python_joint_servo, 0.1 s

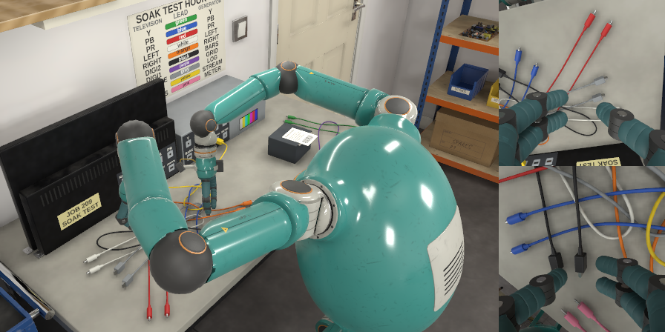R joints 116 23 -86 84 115 -69 130, 393 141 925, -22 21 -95, 59 -75 -30, 27, tips 0 -23 146, 12 21 146, -12 21 147. L joints 105 119 -69 125 114 -89 -71, 343 394 1069, 12 -4 -99, 25 97 -1, 26, tips 0 22 146, 12 -21 147, -12 -21 147. Torso joints 442. Base. Camera -340 873 1785, 51 -64 -57, -78 -63 1
right.servo_j([2.017, 0.407, -1.499, 1.458, 2.004, -1.209, 2.276])
right.gripper.move(0.027)
right.move_thumb(0.000, -0.023, 0.146)
right.move_index(0.012, 0.021, 0.146)
right.move_middle(-0.012, 0.021, 0.147)
left.servo_j([1.825, 2.072, -1.197, 2.186, 1.989, -1.561, -1.240])
left.gripper.move(0.026)
left.move_thumb(0.000, 0.022, 0.146)
left.move_index(0.012, -0.021, 0.147)
left.move_middle(-0.012, -0.021, 0.147)
torso.move(0.442)
base.move(0.000, 0.000, 0.000)

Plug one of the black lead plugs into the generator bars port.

right.servo_j([1.963, 0.424, -1.490, 1.475, 2.002, -1.172, 2.251])
right.gripper.move(0.018)
right.move_thumb(0.000, -0.018, 0.146)
right.move_index(0.012, 0.017, 0.146)
right.move_middle(-0.012, 0.016, 0.147)
left.servo_j([1.825, 2.069, -1.196, 2.186, 1.988, -1.562, -1.238])
left.move_middle(-0.012, -0.022, 0.147)
